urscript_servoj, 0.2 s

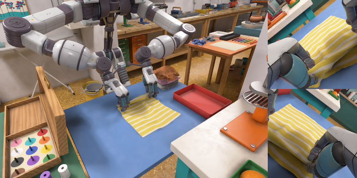R joints 100 66 -110 120 25 -50 80, 627 -278 22, 4 1 -100, 100 7 4, 7, tips 21 44 153, 30 72 154, 6 72 155. L joints 85 26 -92 112 23 -80 84, 626 -82 26, 3 0 -100, -99 14 -3, 8, tips 21 -43 153, 30 -72 155, 6 -73 154. Torso joints 486. Base. Camera 1302 -621 585, -73 46 -51, 55 83 -5
servoj([1.7426, 1.1532, -1.9262, 2.0960, 0.4426, -0.8689, 1.3925]) # right
rq_move(239) # right
set_thumb([0.021, 0.044, 0.153]) # right
set_index([0.030, 0.072, 0.154]) # right
set_middle([0.006, 0.072, 0.155]) # right
servoj([1.4861, 0.4620, -1.6080, 1.9583, 0.4093, -1.4048, 1.4577]) # left
rq_move(237) # left
set_thumb([0.021, -0.043, 0.153]) # left
set_index([0.030, -0.072, 0.155]) # left
set_middle([0.006, -0.073, 0.154]) # left
set_torso([0.486])
set_base([0.000, 0.000, 0.0000])

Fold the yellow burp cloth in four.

servoj([1.7230, 1.1578, -1.9177, 2.1049, 0.3900, -0.8760, 1.4289]) # right
rq_move(221) # right
set_thumb([0.021, 0.037, 0.154]) # right
set_index([0.030, 0.075, 0.154]) # right
set_middle([0.006, 0.074, 0.155]) # right
servoj([1.4812, 0.4623, -1.6137, 1.9656, 0.3833, -1.4098, 1.4668]) # left
rq_move(229) # left
set_thumb([0.021, -0.042, 0.153]) # left
set_index([0.030, -0.074, 0.154]) # left
set_middle([0.006, -0.075, 0.154]) # left
